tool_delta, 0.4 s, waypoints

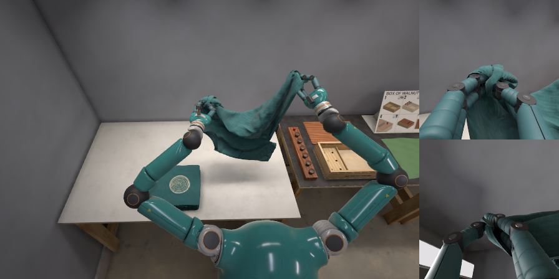R 377 512 772, -33 -22 92, -40 91 8, 0, tips 0 -7 145, 12 0 146, -12 5 147. L -18 638 758, 23 6 97, 97 0 -23, 0, tips 0 9 145, 12 -6 148, -12 -4 147. Base. Camera 1201, 0 76 65, 100 1 0

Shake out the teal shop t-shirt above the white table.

R447438521507498476500t500531479i500477486m500472484 L415513511492486501501t500468479i500529483m500527484
